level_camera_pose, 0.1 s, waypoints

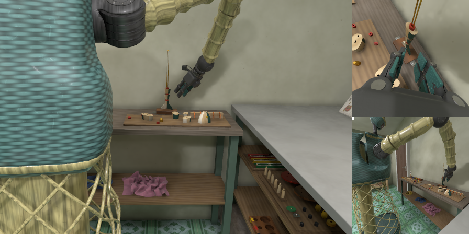R 39 326 1637, -50 74 44, 66 0 75, 32. Base. Camera 463, 1 28 96, 100 -3 0
R510581659450574544566500575032 B500500500

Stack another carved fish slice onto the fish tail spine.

R511584657456574552577500564032
